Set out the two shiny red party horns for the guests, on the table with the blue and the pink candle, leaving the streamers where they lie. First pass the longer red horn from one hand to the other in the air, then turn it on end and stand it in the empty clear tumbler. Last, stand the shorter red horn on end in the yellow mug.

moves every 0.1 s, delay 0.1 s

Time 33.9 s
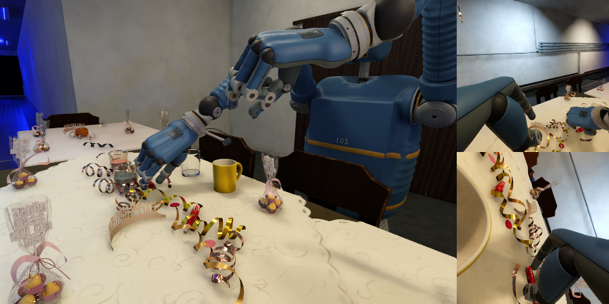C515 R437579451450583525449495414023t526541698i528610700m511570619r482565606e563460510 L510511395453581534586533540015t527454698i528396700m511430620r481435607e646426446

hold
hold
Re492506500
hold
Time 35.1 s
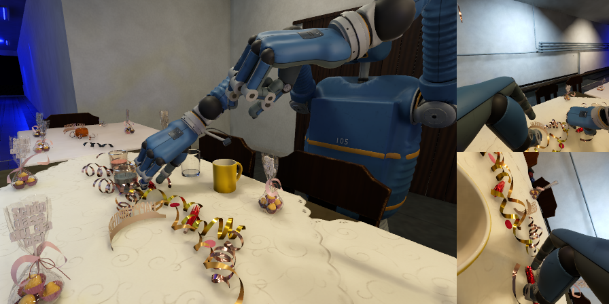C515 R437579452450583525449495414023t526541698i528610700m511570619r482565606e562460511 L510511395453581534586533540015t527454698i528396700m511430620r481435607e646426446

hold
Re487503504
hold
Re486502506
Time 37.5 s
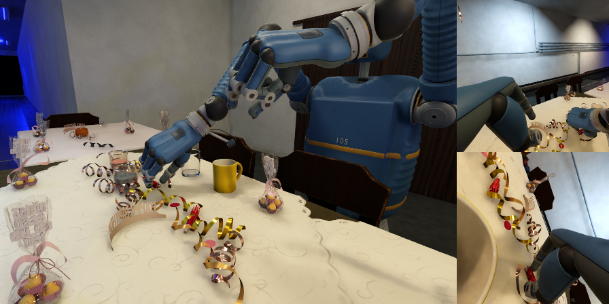C515 R440579453453583531439495421015t527547698i528606700m511570618r482565606e543454528 L510511395453581534586533540015t527454698i528396700m511430620r481435607e646426446

Rt500503500i500496500r500500501
hold
R501499501t499504500i500495500
Rt499503500i500496500
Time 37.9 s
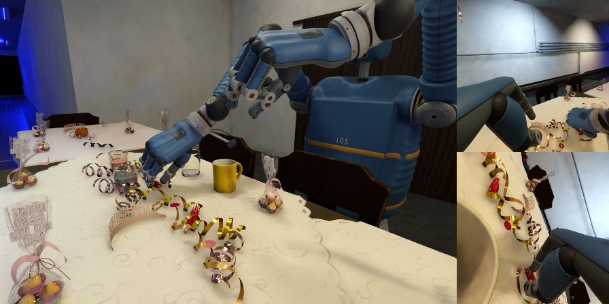C515 R441579453454583532438495422011t527549698i528602700m511570619r482565607e544454527 L510511395453581534586533540015t527454698i528396700m511430620r481435607e646426446

Rt500503500i501495500
Rt500504500i500495500
Ri500495500
Rt500499500i500499500
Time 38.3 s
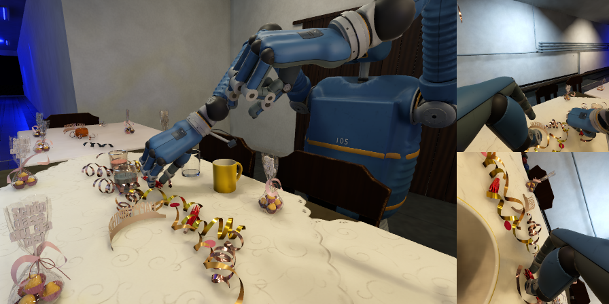C515 R441579453454583532438495422005t526553698i529597700m511570620r482565607e544454527 L510511395453581534586533540015t527454698i528396700m511430620r481435607e646426446

Rt501504498i501495498m500500498r500500498
Rt501509497i501491497m500499495r500500495
Rt502513497i502489497m500499495
Rm500499495r500500495
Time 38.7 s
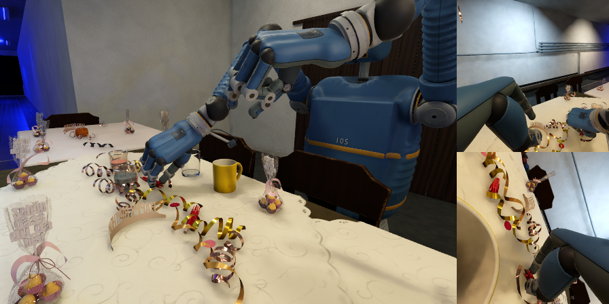C515 R441579453454583532438495422003t526553697i529595700m511569615r482565602e544454527 L510511395453581534586533540015t527454698i528396700m511430620r481435607e646426446

Rm500500495r500500495
Rt501512497i501489497m500500495
Rm500500495r500501496
Rm500500495r500501496
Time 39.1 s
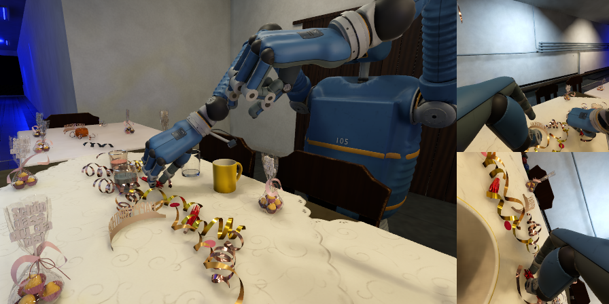C515 R441579453454583532438495422003t526554698i529595700m511569609r482565597e544454527 L510511395453581534586533540015t527454698i528396700m511430620r481435607e646426446

hold
R500493501t502512497m500500495r500501496 L498499507499502501500
R500486500 L494500513497505503500
R500475500m500501497r500502497 L492500516497506504500
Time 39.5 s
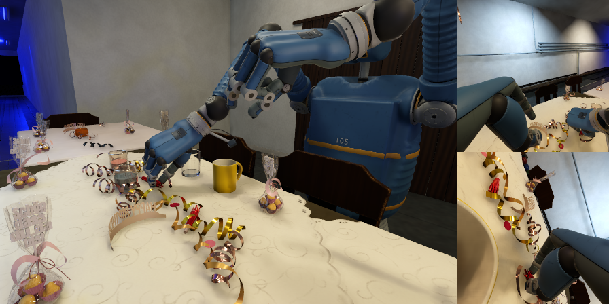C515 R440578453454583532438495422003t526553698i529595700m511569604r481566593e544454527 L509511396453581534586534538015t527454698i528396700m511430620r481435607e646426446

R501467501m500502498r500502498 L493500513497505503500
R503458503e493487519 L495500511498504503500
R507450506e495482524 L495500511498504503500
R512445509500498500500e498477530 L495500511498504503500
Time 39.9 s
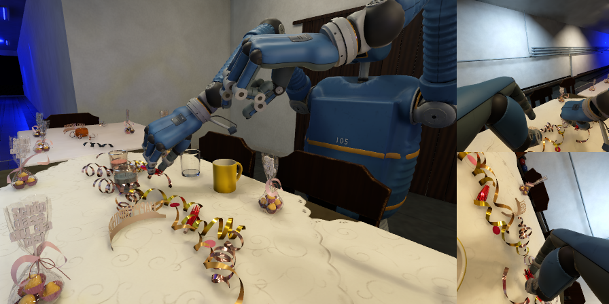C515 R441563454453583531438495422004t526554698i529595700m511571602r481568590e545446535 L506512401451581534587540530015t527454698i528396700m511430620r481435607e646427444

R515444511500495500500 L495500511498504502500
R518450510500490500500 L494500513498505503500
R519460509500485501500 L493500514497505503500
R520472507501481501500 L493501514497505504500
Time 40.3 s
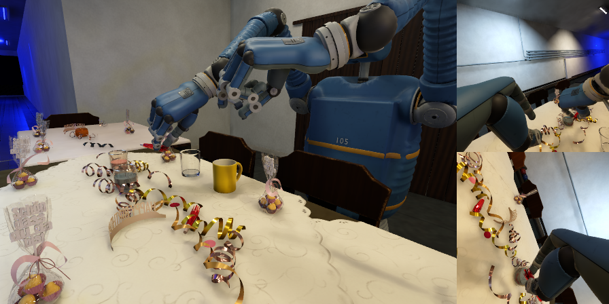C515 R446546456450582526446493416004t526554698i529595700m511571602r481568590e549436545 L504513405451580535587543524015t527454698i528396700m511430620r481435607e645428443

R518481506501480501500 L493500513497505503500
R517486506501479501500e487492533 L494500512498505503500
R517490505500480501500e484495533 L493500512498505503500
R516493505500480501500e476500537 L494501512498505503500
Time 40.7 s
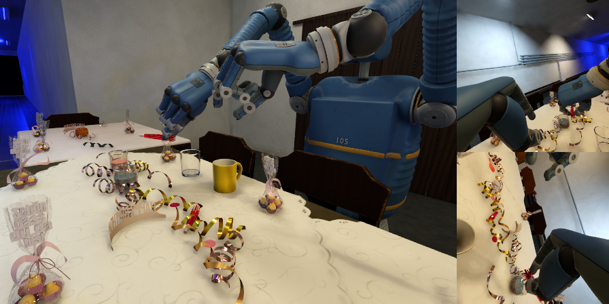C515 R452539458442580513470493405004t526554698i529595700m511571602r481568590e551428557 L501513410451580535587547517015t527454698i528396700m511430620r481435607e643430441

R516495505500480500500e468505541 L494500513498505503500
R516496506500479501500 L494500513498505503500
R517498506500479500500 L494500513498505503500
R517498505500479500500e516493491 L494500512497504503500
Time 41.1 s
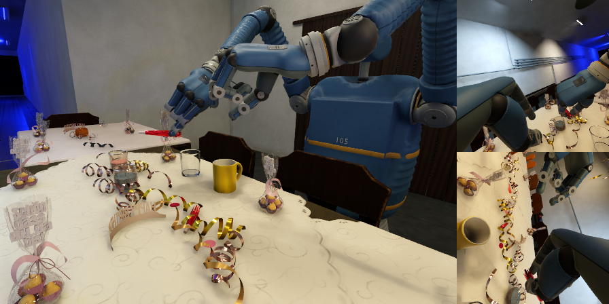C515 R458536458438579494500493400004t526554698i529595700m511571602r481568590e543426576 L497514415450579536586550508015t527454698i528396700m511430620r481435607e641432439

R516496504500480501500e525491479 L495500511497504504500
R517497505500480501500e521493479 L495499512498505504500
R515497505500480501500 L494500513498506504500
R514497505501480501500 L493500513498506503500
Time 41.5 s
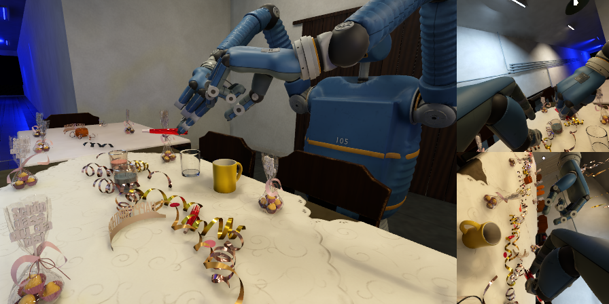C515 R464534458440577477528493404004t526554698i529595700m511571602r481568590e548423577 L495514420449578536584555501015t527454698i528396700m511430620r481435607e640433438

R514497505501480501500 L494501512498505503500
R514496504501480501500 L495500510498504503500
R514495504501480501500 L496499510498504503500
R513495504501480501500 L496499510498504503500
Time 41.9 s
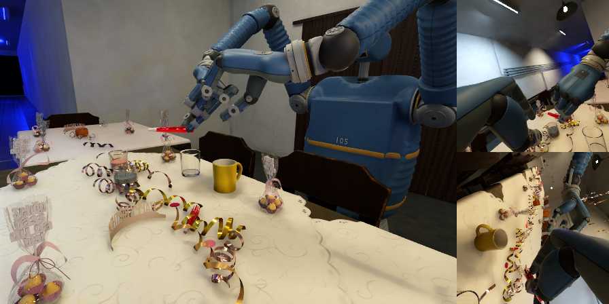C515 R469532459447575462552494415004t526554698i529595700m511571602r481568590e548423578 L492515424449577537582557494015t527454698i528396700m511430620r481435607e637435437

R513496503501479501500e485510494 L496500509498503502500
R512496503501479502500e483512494 L496500508499503502500
R512495503501480502500e482513493 L497500507499503502500
R512494503501480501500e482513492 L498500507499503502500
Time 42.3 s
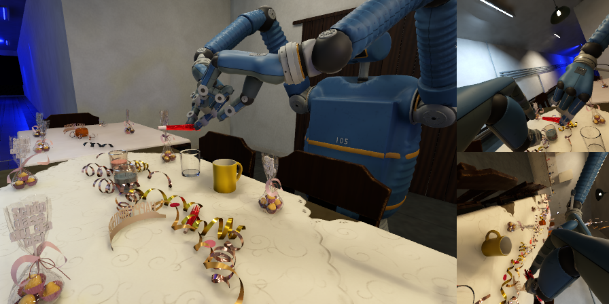C515 R474530459457574448573496432004t526554698i529595700m511571602r481568590e543426579 L490516427448577537580559489015t527454698i528396700m511430620r481435607e635437437

R513495503501480501500t503512497m500501499e481514490 L498498507499503502500
R513495502501479501500e481516488 L497498507498503502500
R513495502501479502500e481517487 L497500507498503502500
R511495502501480502500 L498500507499503502500
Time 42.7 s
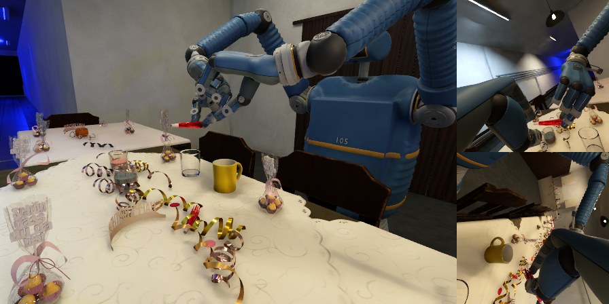C515 R479528459470573439589498455004t527553698i529595700m511572601r481568590e538429578 L488516430448577537578561484015t527454698i528396700m511430620r481435607e634438437

R511495502501482501500 L499500505
R510496501501484501500 L499499504499502501500
R509497501501486501500 L499499504499502501500
R507497500500489501500 L499498504
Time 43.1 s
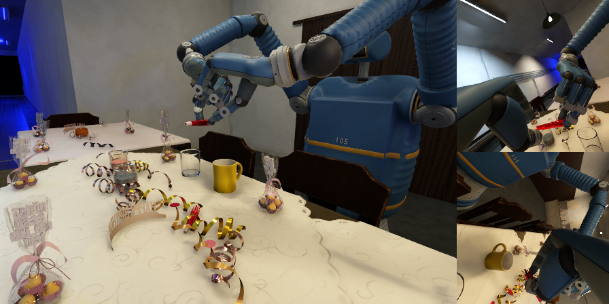C515 R483527460481573434596500473004t527553698i529595700m511572601r481568590e535432576 L487516431448576538577561482015t527454698i528396700m511430620r481435607e633439437

R506498501500492500500 L500498504500501501500
R504498500500495500500 L501498503500501501500
hold
hold
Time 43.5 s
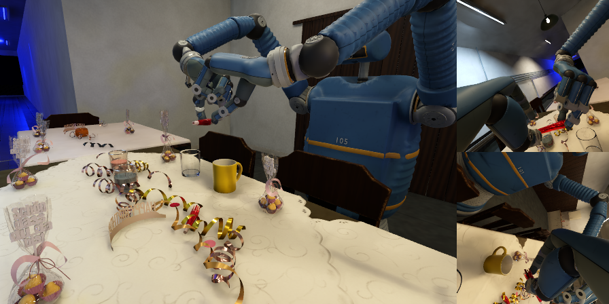C515 R485526460488573433599501483004t527553698i529595700m511572601r481568590e533435573 L487516433448576539576562480015t527454698i528396700m511430620r481435607e632439437

R502498500
hold
hold
hold
L502499499e496507493
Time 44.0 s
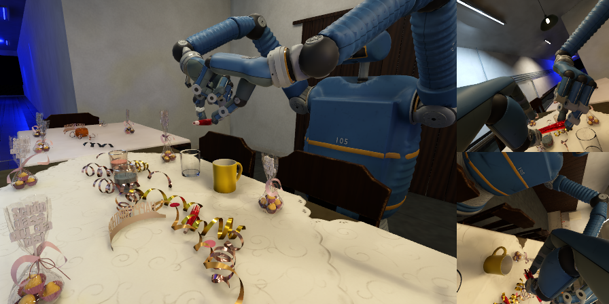C515 R485526460488573433599501483004t527553698i529595700m511572601r481568590e533435573 L487516433448576539576562480015t527454698i528396700m511430620r481435607e632439437

R502498499 L502499498
R503498498
hold
hold
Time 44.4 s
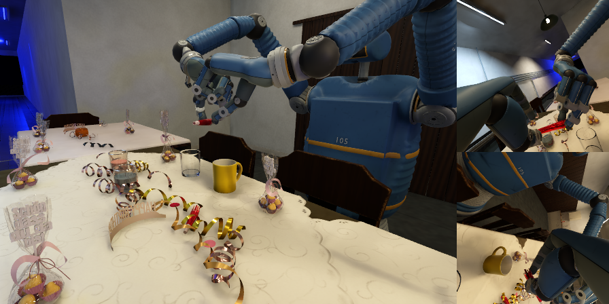C515 R485526459488573433599501483004t527553698i529595700m511572601r481568590e533434573 L487516432448576539576562480015t527454698i528396700m511430620r481435607e633440435

hold
L498505502501500500500
L493512505502500500500
L489518507503501500500
L489518508
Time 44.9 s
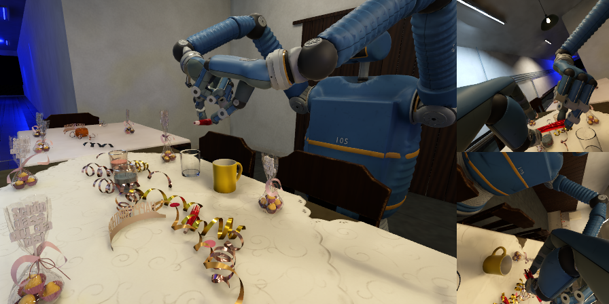C515 R485526459488573433599501483004t527553698i529595700m511572601r481568590e533434573 L485519433448576540576562481015t527454698i528396700m511430620r481435607e629443435

L491514507501500500500
L494510507
L497504504
L500501502
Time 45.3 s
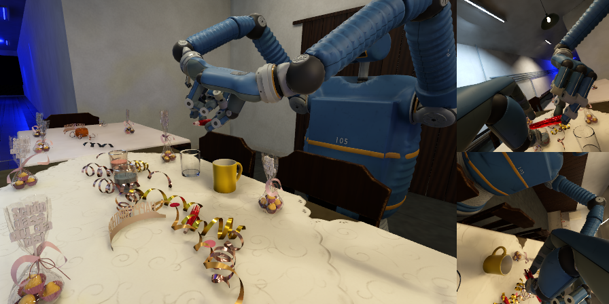C515 R485526459488573433599501483004t527553698i529595700m511572601r481568590e533434573 L481525436449575542576562482015t527454698i528396700m511430620r481435607e626446434

hold
Lt500496500i500504500
Lt500495500
Lt500495500i501505500
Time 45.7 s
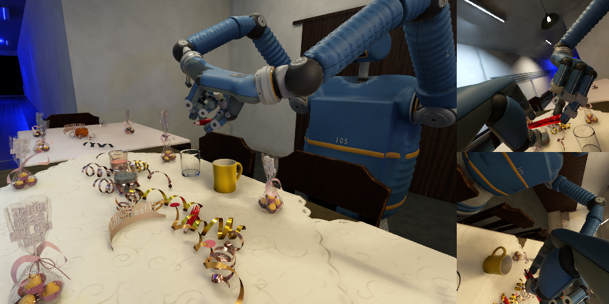C515 R485526459488573433599501483004t527553698i529595700m511572601r481568590e533434573 L481525436449575541576562482014t527453698i528397700m511430620r481435607e626446434

Lt500496500i501505500
Lt500497500i501505500
Lt499497500i500505500
Lt499497500i500505500
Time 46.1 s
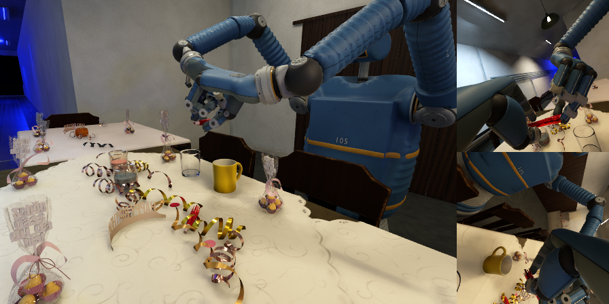C515 R485526459488573433599501483004t527553698i529595700m511572601r481568590e533434573 L481525436449575541576562482005t527448698i529403700m511430619r481435607e626446434

Lt499496500i500505500
Lt500496500i501505500
Lt500499500i500501500
Lt501496499i501506498m500500499r500500499
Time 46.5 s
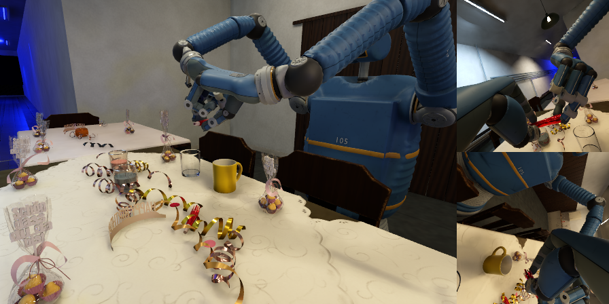C515 R485526459488573433599501483004t527553698i529595700m511572601r481568590e533434573 L481525436449575541576562482000t526444698i529408701m511430619r481435607e626446434

Lt501490497i501511496m500501495r500500495
Lt502486496i503515495
Lm500501495r500500495
Lt501486495i502515495m500500495r500500495
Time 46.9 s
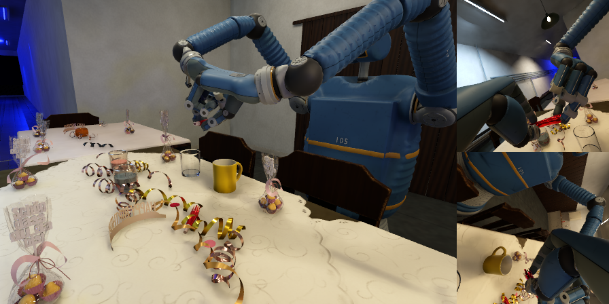C515 R485526459488573433599501483004t527554698i529595700m511572601r481568590e533434573 L481525436449575541576562482000t527443698i530410700m511431615r481435602e626446434

Lt501486496m500500495
Lm500500495r500499496
Lm500500495r500499496
Rt502509498i501492498
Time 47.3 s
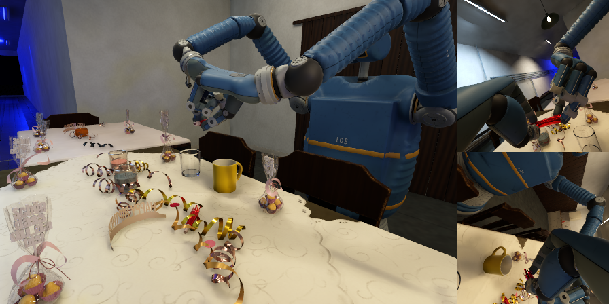C515 R485526459488573433599501483004t527554698i529595700m511572601r481568590e533434573 L481525436449575541576562482000t526443698i530410700m511431609r481435597e626446434

Rt500503499i500497499 Lm500500495r500499496
Rt500499500i500501500
Rt500498500i500502500 Lm500499497r500498497
Rt500497500i499503500 Lm500498498r500498498
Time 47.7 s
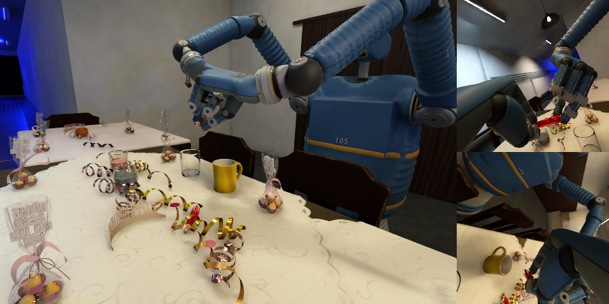C515 R485526459488573433599501483006t526552698i529596700m511572601r481568590e533434573 L481525436449575541576562482000t526443698i530410700m511430604r481434592e626446434

Rt500496500i499504500
Rt500493500i499509500m500498508r500498507
Ri499507500m500499506r500496510
Rm499498512r500496511
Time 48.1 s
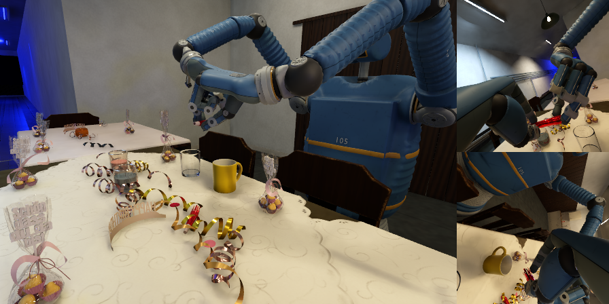C515 R485526459488573433599501483013t526548698i528601700m511572603r481568592e533434573 L481525436449575541576562482000t526443698i530411700m511428602r481432591e626446434

Rm499500507r500499508
R502497501m499501506r500500506
R503491507m500500504
R504483515500501500500m500500504r500500502
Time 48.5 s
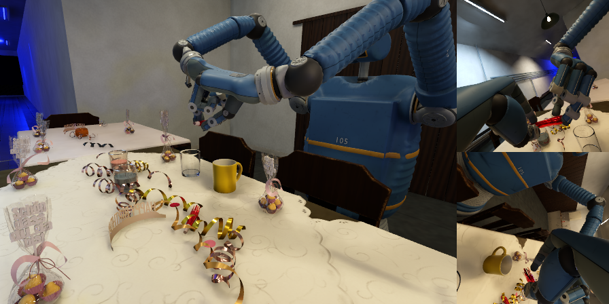C515 R485526460488573433599501483018t526544698i528606700m511571614r482564605e533434574 L481525436449575541576562482000t526443698i530411700m511428602r481432591e626446434

R504475527500504498500m500500504e505491522
R504472536499508496500m500500503e508488532
R502476541498513494500m500500503e509488538
R500483540498516492500e509490538
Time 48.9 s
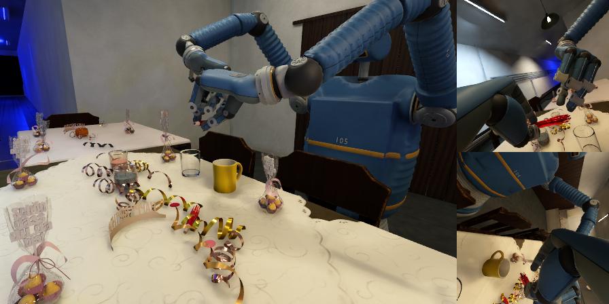C515 R486518470485573433597498476018t526544698i528606700m511570618r481565606e539427587 L481525436449575541576562482000t526443698i530411700m511428602r481432591e626446434

R499490536498517490500m500500501e507493536 Lt503485496i502513496m500499499r500499499
R498493533498518490500e507495533
R498494532498518490500
R498494532498518491500
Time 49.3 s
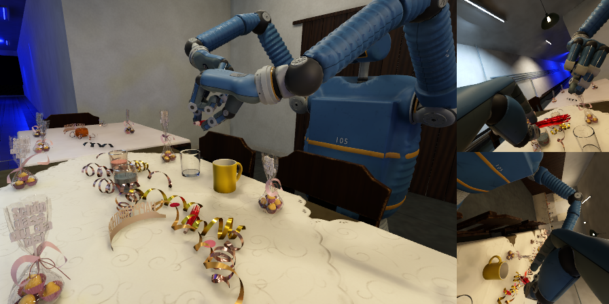C515 R484514484478572435587485454018t526544698i528606700m511570620r481565606e544424603 L481525436449575541576562482000t526443698i530410700m511428601r481431590e626446434

R498493533498518491500 L501498505497500502500
R497494532498518491500 L500498509494501503500
R498495529499516492500e516494516 L498499514490501504500
R499496526499515492500e525485486 L497499516488501504500
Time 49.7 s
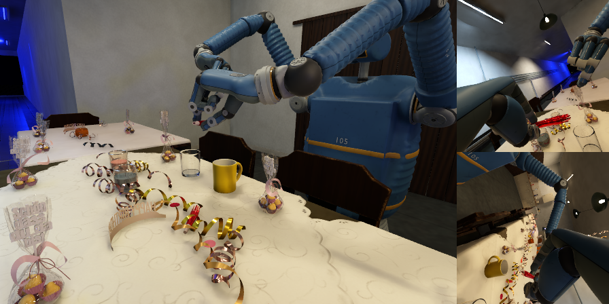C515 R483513496471573438571473435018t526544698i528606700m511570620r481565606e552421615 L480525438447576538574563478000t526443698i530410700m511428601r481431590e626445436

R499495525499515492500e536478454 L497500519487502505500
R498494527499516492500e540477437 L497499522484503506500
R497493529499518492500e538483437 L497500525482503507500
R496494530499519492500e532488444 L496499528481503508500
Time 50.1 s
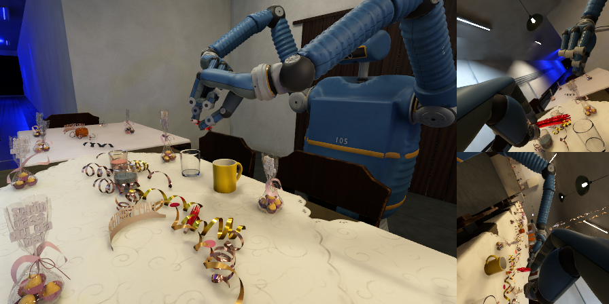C515 R482512505468574441555464425018t526544698i528606700m511570620r481565606e563415605 L479526444444578527570563467000t526443698i530410700m511428601r481431590e626442441

R496494531499519492500e527493452 L496500528481503508500
R496494531499518492500e523496458 L496501527481503508500
R497494530499518491500e521499463 L495501528482503508500
R497495530499518491500e519500466 L495501527482503507500
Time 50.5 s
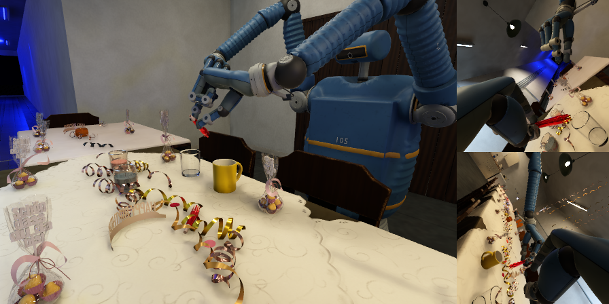C515 R479510518463576447531456416018t526544698i528606700m511570620r481565606e576410590 L476526453436576510562559449000t526443698i530410700m511428601r481431590e626438449

R497495529500518491500e517500469 L495500527482503508500e493498522
R497494528500517492500e515501472 L496501527481503508500e495499515
R498494525500516492500e511502472 L496502526481503508500e496500509
R498496522499514493500e507505468 L496502527481504507500e495501509
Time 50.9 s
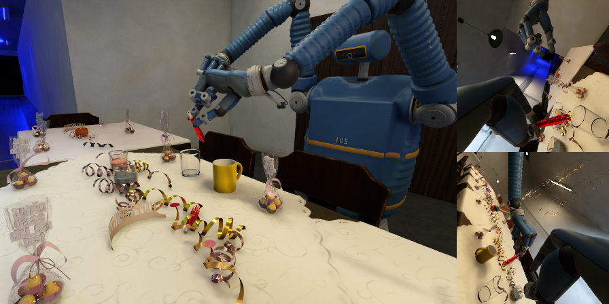C515 R477508531460580454502451413018t526544698i528606700m511570620r481565606e586410578 L473527464428569493554549431000t526443698i530410700m511428601r481431590e625435460

R498497518500512495500e503506466 L496502527482504507500e493502512
R499497513500509496500e500507470 L496502527482504508500e492503516
R500497508501506497500e498506477 L496502527482503508500e491503519
R501498504e496504486 L496503526481503508500e490504522
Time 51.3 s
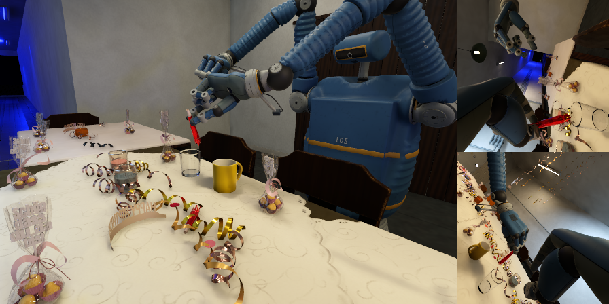C515 R476507538459581458486449415018t526544698i528606700m511570620r481565606e588411571 L470528472422559481547537420000t526443698i530410700m511428601r481431590e624434465

Re495503493 L496502525482503507500e490505524
L496502524483503507500e490506523
L497502522484503507500e490506518
L497502518486503506500e491507512
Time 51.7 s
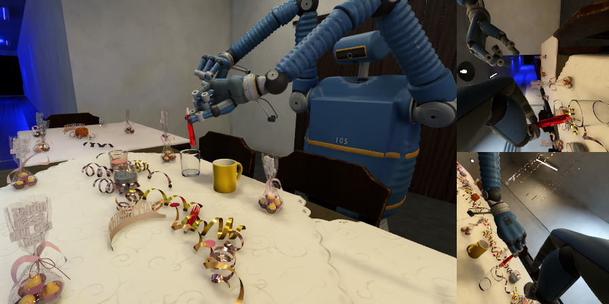C515 R476507539460582460483451415018t526544698i528606700m511570620r481565606e589412567 L467529482415544471541519411000t526443698i530410700m511428601r481431590e621435477

L498501514489502505500e492506507
L499500511492502503500e493506503
L500499508495501502500e494505501
L501498504497501501500
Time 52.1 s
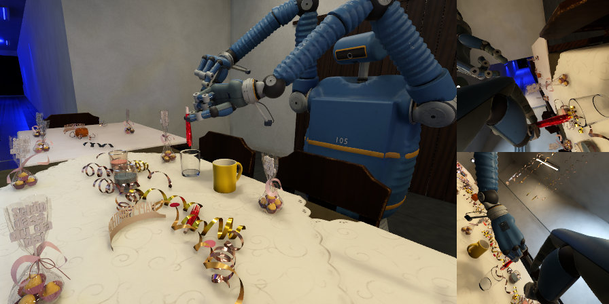C515 R476507539460582460483451415018t526544698i528606700m511570620r481565606e589412567 L466529486412535467538509408000t526443698i530410700m511428601r481431590e620435480

hold
hold
L503507500502500501500e491508487
L503518500504499502500e487514478
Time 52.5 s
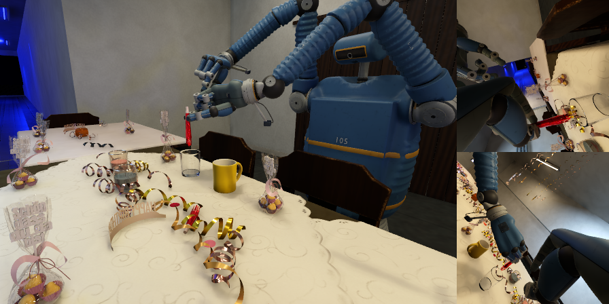C515 R476507539460582460483451415018t526544698i528606700m511570620r481565606e589412567 L466529487412533467537507408000t526443698i530410700m511428601r481431590e620435481

L504529499504499502500e482520468
L503535499503499501500e481525463
L503536500e480528460
L502535500e481531459
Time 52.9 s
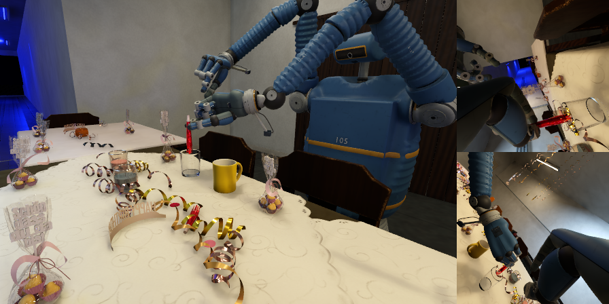C515 R476507539460582460483451415018t526544698i528606700m511570620r481565606e589412567 L466540487412533467539512409000t526443698i530410700m511428601r481431590e614443468

L502531501e483530462
L502526500t504485495e486528467
L502519501e489524473
L502513500e492519479
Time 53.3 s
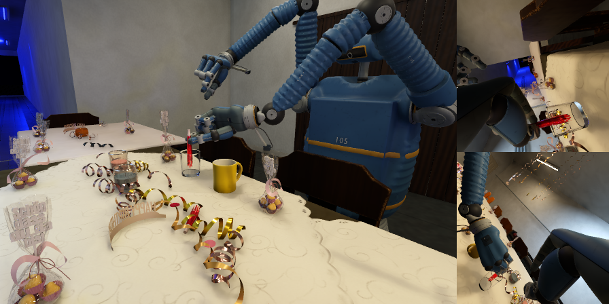C515 R476507539460582460483451415018t526544698i528606700m511570620r481565606e589412567 L466552487412533467539512409000t526443698i530410700m511428601r481431590e609451457

L502506500
hold
hold
L501498500
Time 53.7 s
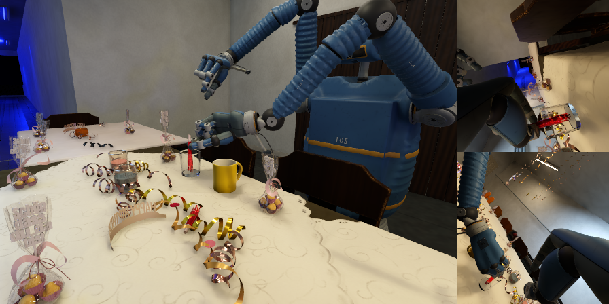C515 R476507539460582460483451415018t526544698i528606700m511570620r481565606e589412567 L467555487412533467539512409000t527443698i530410700m511428601r481431590e609453455

hold
hold
hold
Lt502492498i501507498
Lt501500500i500501500
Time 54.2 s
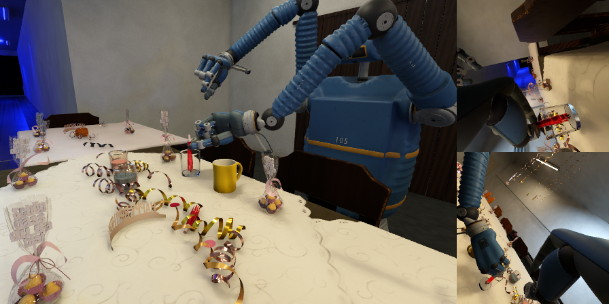C515 R476507539460582460483451415018t526544698i528606700m511570620r481565606e589412567 L467555487412534467539512409000t527443698i530410700m511428601r481431590e609454454

Lt500502500i500499500
Lt500503500i500497500
Lt500503500i499496500
Lt501507500i499490500m500500503r500502504
